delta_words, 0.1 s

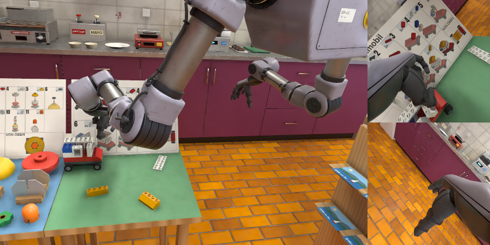R 315 448 1222, 0 100 0, -52 0 86, 96, tips 15 -12 123, 26 105 124, 5 106 125, -16 106 122, -40 102 103. L -244 478 856, -1 100 0, -20 0 -98, 23, tips 15 -20 108, 23 -73 109, 5 -44 74, -11 -40 66, -27 -38 59. Base. Camera 597, 3 43 90, 100 -7 0

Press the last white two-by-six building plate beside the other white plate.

R right 0 L right 27 down 10 away 3 cw 9 open 1t500500500i500500500m500500500r500500500l500500500
